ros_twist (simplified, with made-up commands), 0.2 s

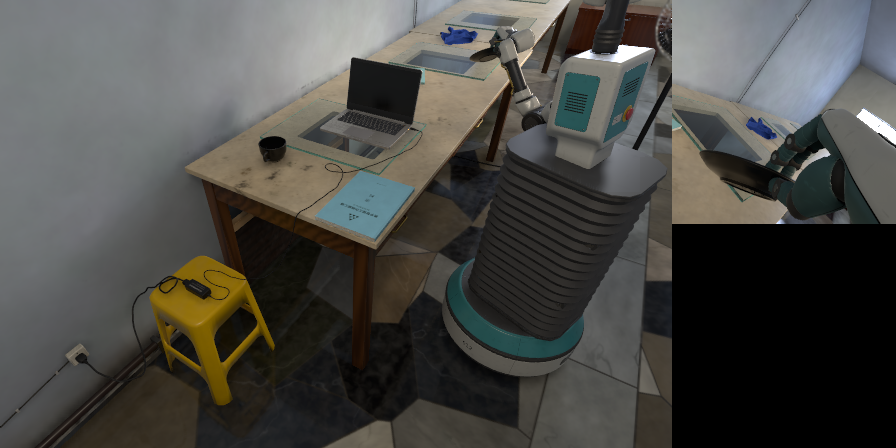R 597 -364 1034, 53 -37 -77, 63 -44 64, 0, tips 15 37 123, 26 50 125, 7 52 125, -10 43 56, -22 42 51. Base. Camera -440 1266 1579, 62 -45 -65, -60 -80 -2

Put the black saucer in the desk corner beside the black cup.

twist: {linear: {x: -0.003, y: 0.004, z: 0.003}, angular: {x: 0.00, y: 0.00, z: 0.00}}
gripper: {position: 0.000}
thumb: {thumb_x: 0.000, thumb_y: 0.000, thumb_z: 0.000}
index: {index_x: 0.000, index_y: 0.000, index_z: 0.000}
middle: {middle_x: 0.000, middle_y: 0.000, middle_z: 0.000}
ring: {ring_x: 0.000, ring_y: 0.000, ring_z: 0.000}
little: {little_x: 0.000, little_y: 0.000, little_z: 0.000}
cmd_vel: {linear: {x: -0.035, y: 0.087}, angular: {z: 0.02}}
